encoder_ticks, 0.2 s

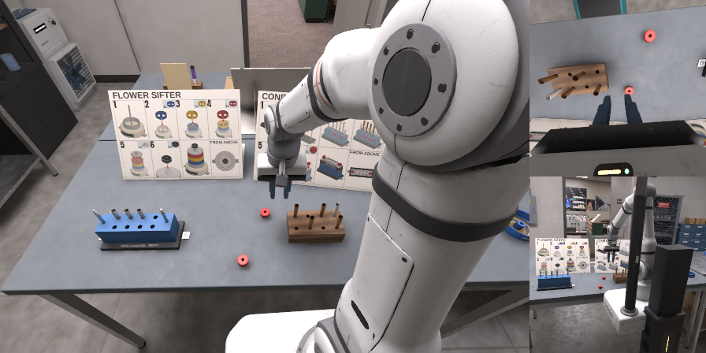R joints -12 6 128 1 45 15, 422 82 164, 0 1 -100, 5 100 1, 23. Torso joints 553. Base. Camera 3 145 684, 68 -4 -73, -6 -100 0
1907,2114,3509,2057,2566,2213,23,553,0,0,2048

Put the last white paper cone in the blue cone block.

2002,2103,3525,2049,2561,2123,23,553,0,0,2048
